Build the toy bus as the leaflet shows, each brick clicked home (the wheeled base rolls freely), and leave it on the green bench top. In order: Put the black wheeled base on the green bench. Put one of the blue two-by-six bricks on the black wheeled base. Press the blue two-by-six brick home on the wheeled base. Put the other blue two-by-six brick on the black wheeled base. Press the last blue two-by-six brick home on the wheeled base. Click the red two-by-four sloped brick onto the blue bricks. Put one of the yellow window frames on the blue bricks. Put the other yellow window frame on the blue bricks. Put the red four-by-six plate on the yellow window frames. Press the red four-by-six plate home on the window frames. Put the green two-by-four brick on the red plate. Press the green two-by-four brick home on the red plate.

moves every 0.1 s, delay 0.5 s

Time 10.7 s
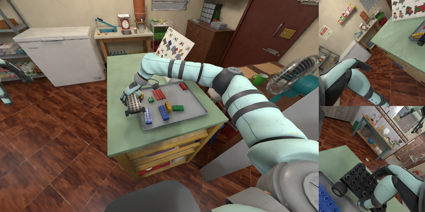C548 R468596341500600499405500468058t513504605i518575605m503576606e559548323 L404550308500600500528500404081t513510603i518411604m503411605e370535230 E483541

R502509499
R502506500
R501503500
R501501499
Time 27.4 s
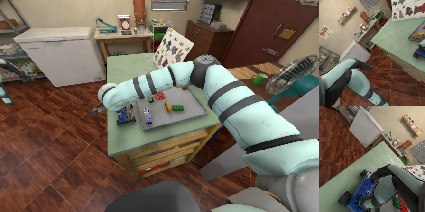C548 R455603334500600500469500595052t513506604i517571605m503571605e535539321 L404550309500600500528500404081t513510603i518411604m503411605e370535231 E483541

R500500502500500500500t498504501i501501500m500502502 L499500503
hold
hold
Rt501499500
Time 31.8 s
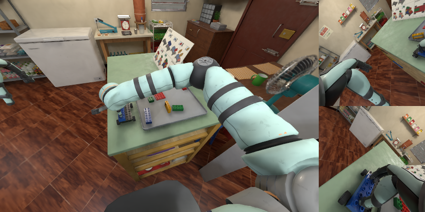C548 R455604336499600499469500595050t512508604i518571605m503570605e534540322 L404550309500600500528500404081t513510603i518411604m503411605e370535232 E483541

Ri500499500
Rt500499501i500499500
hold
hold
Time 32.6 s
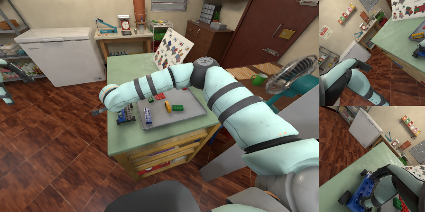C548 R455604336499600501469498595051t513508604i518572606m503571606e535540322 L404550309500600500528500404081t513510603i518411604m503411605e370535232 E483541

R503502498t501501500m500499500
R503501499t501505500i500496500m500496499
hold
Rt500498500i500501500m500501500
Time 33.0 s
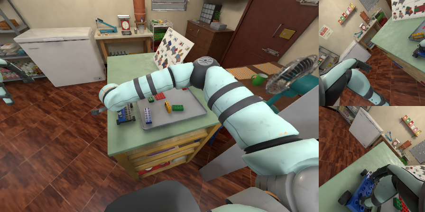C548 R455604335499600501469499595050t513508605i518572606m503571606e535540321 L404550309500600500528500404081t513510603i518411604m503411605e370535231 E483541

Rt500497499m500502500
Rm500503500
hold
hold
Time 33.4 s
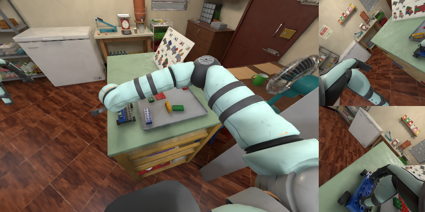C548 R455603334499600501469499595048t513509605i518571606m504570606e536539320 L404550308500600500528500404081t513510603i518411604m503411605e370535230 E483541

hold
R503496500t500498500i500503499m499504500
R507492500t500491500i500509499m499510500
R518491500499502500500t500486500i500514499m499515500
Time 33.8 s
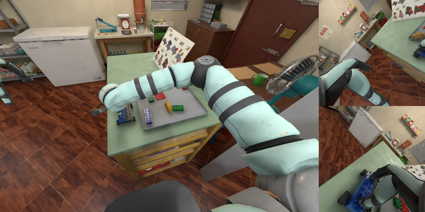C548 R455603334499600500469499595051t513508604i518571606m504571605e536539320 L404550308500600500528500404081t513510603i518411604m503411605e370535230 E483541

R530494501499503500500t500484499i500516499m500516500
R543498502499504499500t500483496i500516496m500516497
R551501502500505499500t499485493i500514493m501514493
R551503502500505499500i500509494m501509494
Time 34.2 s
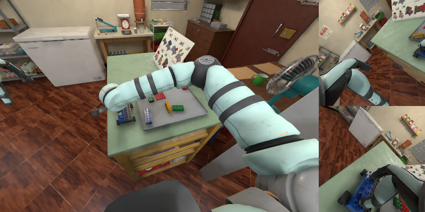C548 R456603334499600500469500595053t513507604i518572605m504572605e536539320 L404550308500600500528500404081t513510603i518411604m503411605e370535230 E483541

R546503501499505499500t500494496i500508495
R534502501499504499500i500506496m500502499
R521501501
R510500500
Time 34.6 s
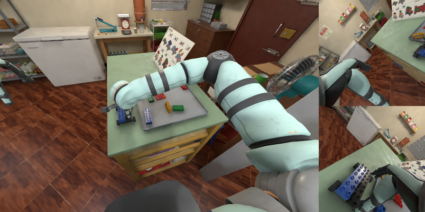C548 R468601335499600499473500596081t513489603i518591603m503591605e547536322 L404550308500600500528500404081t513510603i518411604m503411605e370535230 E483541

Ri500503497
hold
R501499499500501500500
hold
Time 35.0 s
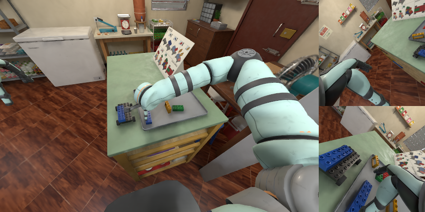C548 R486602336499600499480501598081t512479598i518598600m504600599e562535322 L404550308500600500528500404081t513510603i518411604m503411605e370535230 E483541

hold
R501502499
R501506500
R501511500
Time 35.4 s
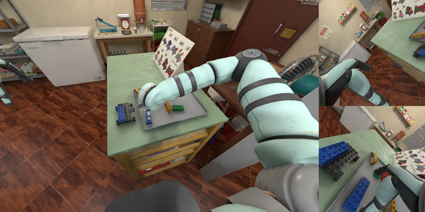C548 R489602336500600499480501598081t513479597i517599600m504600599e565535322 L404550308500600500528500404081t513510603i518411604m503411605e370535230 E483541

R501514499501500500500
R501514499
R502512499
R502511499
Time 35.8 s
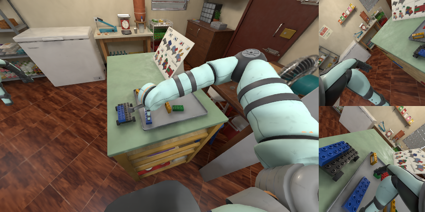C548 R489603336500600499481501598081t513479597i517599600m504600599e564535322 L404550308500600500528500404081t513510603i518411604m503411605e370535230 E483541

R501511499500500500500
R501508499
R501503499
hold
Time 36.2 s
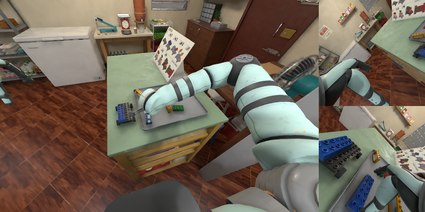C548 R489609336500600500481500598081t513479597i517599600m504600599e563539322 L404550308500600500528500404081t513510603i518411604m503411605e370535230 E483541

R501499499
Rt500505503i500486506m500495503
R501500499
Rm500495503
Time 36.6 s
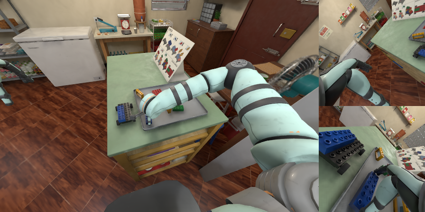C548 R489614336500600500481500598081t513479597i517599600m504600599e563542323 L404550308500600500528500404081t513510603i518411604m503411605e370535230 E483541

Rt500499500i500499501m500496503
Rt500499499m500496503
Rm500495503
Rm500494501
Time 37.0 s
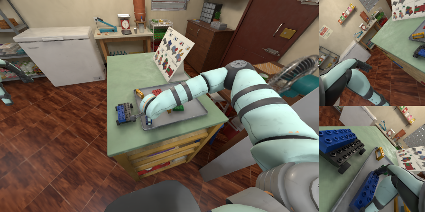C548 R489614336500600500481500598081t513481599i517592603m504598600e563543323 L404550308500600500528500404081t513510603i518411604m503411605e370535230 E483541

Ri501500500m500494501
Rm500495500
Rm500494500
Rt500503501i500498500m500499500
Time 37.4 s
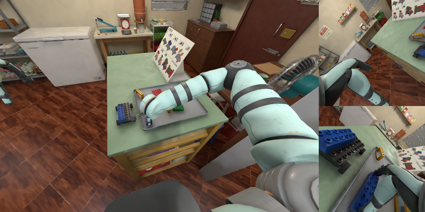C548 R489615336500600500481500598081t512480598i517590604m504593604e563543323 L404550308500600500528500404081t513510603i518411604m503411605e370535230 E483541

Rt500507503i499496501m500499500
Rt500511505i499494502m500497501
Rt500509504
Ri500494502m500494501
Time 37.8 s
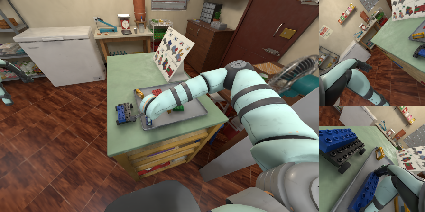C548 R489615336500600500481500598081t513479598i518590604m504587605e563543323 L404550308500600500528500404081t513510603i518411604m503411605e370535230 E483541

Rt500506502i500493502
Rt499506502
hold
hold
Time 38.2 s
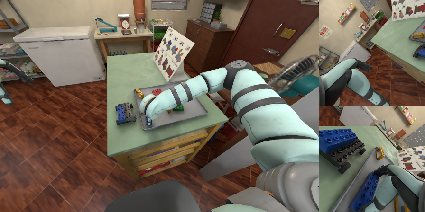C548 R489615336500600499481501598081t513482599i518589604m504588605e563543323 L404550308500600500528500404081t513510603i518411604m503411605e370535230 E483541

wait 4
Rt499505501i500493502
R501497500e498496500
R501491499
R499483499500500500500
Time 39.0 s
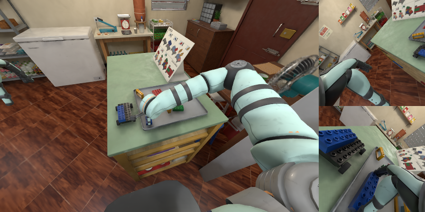C548 R489614336500600499481501598081t513483600i518589604m504588605e563543323 L404550308500600500528500404081t513510603i518411604m503411605e370535230 E483541

R496475499
R488474500500498500500
R474480501500496500500
R461486502500495500500
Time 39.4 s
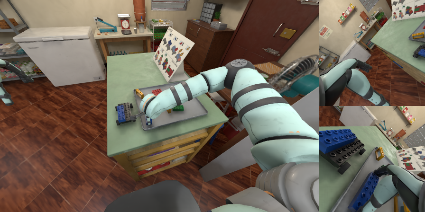C549 R489614336500600499481501598081t513483600i518589604m504588605e563542323 L404550308500600500528500404081t513510603i518411604m503411605e370535230 E483541

R454489502500494501500
R457492502500494501500
R470494501500496501500t499504501i500493502
R485496500
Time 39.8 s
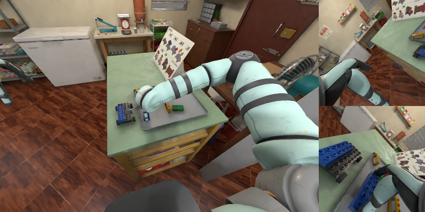C548 R484604336500600499479501598081t513483600i518589604m504588605e561536322 L404550308500600500528500404081t513510603i518411604m503411605e370535230 E483541

R496497500
R500498499
hold
hold
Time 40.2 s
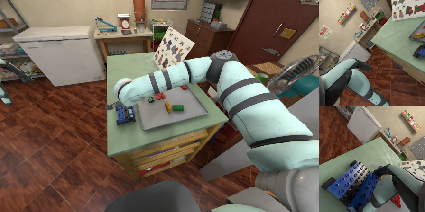C549 R466601337501600498471502596081t513483600i518589604m504588605e547536322 L404550308500600500528500404081t513510603i518411604m503411605e370535230 E483541

R501500500500499501500
R501502500500500502500
R502505499500500503500
R502507499500500503500
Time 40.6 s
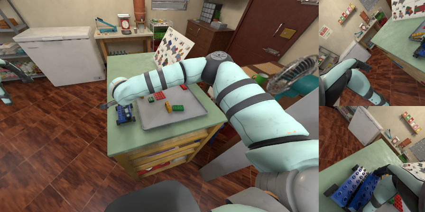C548 R463600337500600499470501595081t512483599i518588604m504587605e543537322 L404550308500600500528500404081t513510603i518411604m503411605e370535230 E483541

R501507499
R500506499
R500505499
R500505499
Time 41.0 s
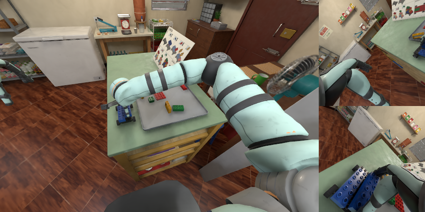C548 R463601338498600499470501595081t512483599i518588604m504587605e544538322 L404550308500600500528500404081t513510603i518411604m503411605e370535230 E483541

R500504499
R501502499
R501501499
R501502499
